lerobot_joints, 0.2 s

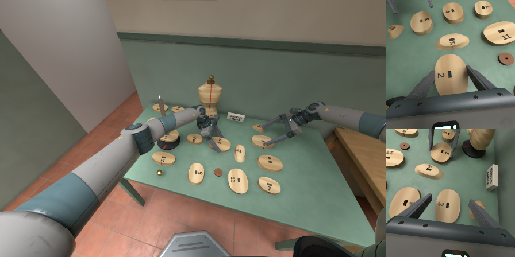R joints 80 68 -102 72 -48 57 -90, 628 -495 74, 20 55 -81, 96 -27 6, 119. L joints 68 -6 -84 47 -79 65 -70, 630 -222 19, -23 -53 -81, -92 39 0, 100. Torso joints 701. Base. Camera 137 -11 668, 70 -6 -71, -9 -100 0
{"right_j1.pos": 79.5, "right_j2.pos": 67.7, "right_j3.pos": -102.4, "right_j4.pos": 72.1, "right_j5.pos": -48.3, "right_j6.pos": 57.5, "right_j7.pos": -89.7, "right_grip.pos": 93, "left_j1.pos": 67.6, "left_j2.pos": -5.6, "left_j3.pos": -83.7, "left_j4.pos": 47.3, "left_j5.pos": -78.8, "left_j6.pos": 65.1, "left_j7.pos": -69.7, "left_grip.pos": 78, "t1.pos": 700.7, "forward.pos": 0.0, "left.pos": 0.0, "turn_left.pos": 0.0}

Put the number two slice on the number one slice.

{"right_j1.pos": 79.5, "right_j2.pos": 67.7, "right_j3.pos": -102.4, "right_j4.pos": 72.0, "right_j5.pos": -48.2, "right_j6.pos": 57.5, "right_j7.pos": -89.8, "right_grip.pos": 93, "left_j1.pos": 67.6, "left_j2.pos": -5.6, "left_j3.pos": -83.7, "left_j4.pos": 47.2, "left_j5.pos": -78.8, "left_j6.pos": 65.2, "left_j7.pos": -69.7, "left_grip.pos": 75, "t1.pos": 700.6, "forward.pos": 0.0, "left.pos": 0.0, "turn_left.pos": 0.0}
